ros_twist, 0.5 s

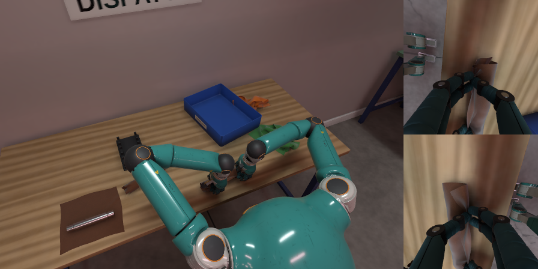R 389 -72 39, 21 3 -98, -96 -16 -22, 0, tips 0 -8 146, 12 4 147, -12 4 147. L 372 69 42, 21 4 -98, 96 16 22, 0, tips 0 9 147, 12 -3 148, -12 -2 148. Base. Camera -138 345 977, 64 -27 -72, -38 -93 1

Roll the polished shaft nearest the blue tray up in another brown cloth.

right_twist: {linear: {x: -0.017, y: -0.003, z: -0.004}, angular: {x: -0.01, y: 0.08, z: -0.01}}
right_gripper: {position: 0.035}
right_thumb: {thumb_x: 0.000, thumb_y: -0.058, thumb_z: 0.007}
right_index: {index_x: 0.000, index_y: 0.059, index_z: 0.005}
right_middle: {middle_x: 0.000, middle_y: 0.059, middle_z: 0.005}
left_twist: {linear: {x: -0.017, y: -0.004, z: -0.004}, angular: {x: -0.01, y: 0.08, z: 0.00}}
left_gripper: {position: 0.035}
left_thumb: {thumb_x: 0.000, thumb_y: 0.059, thumb_z: 0.007}
left_index: {index_x: 0.000, index_y: -0.064, index_z: 0.006}
left_middle: {middle_x: 0.000, middle_y: -0.063, middle_z: 0.006}
cmd_vel: {linear: {x: 0.000, y: 0.000}, angular: {z: 0.000}}
